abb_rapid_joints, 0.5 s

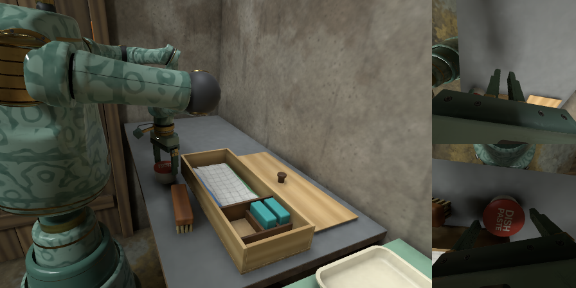R joints 90 1 -111 104 102 -86 107, 326 47 853, 0 0 -100, -41 91 0, 100. L joints 84 67 -77 126 123 -114 10, 391 290 986, 1 0 -100, 100 8 1, 16. Torso joints 328. Base. Camera 242 -729 1263, 30 87 -39, 95 -31 3
T_ROB_R: MoveAbsJ [89.8,1.4,-110.6,104.2,101.8,-85.6,107.0], vmax, fine, tool0;
T_ROB_R: g_MoveTo 100.4;
T_ROB_L: MoveAbsJ [84.2,67.2,-77.4,125.6,123.3,-113.6,9.8], vmax, fine, tool0;
T_ROB_L: g_MoveTo 16.3;
Set_torso [327.9];
Set_base [0.0,0.0,0.0];

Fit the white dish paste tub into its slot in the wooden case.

T_ROB_R: MoveAbsJ [89.6,1.3,-110.7,104.1,101.5,-85.5,107.0], vmax, fine, tool0;
T_ROB_R: g_MoveTo 96.4;
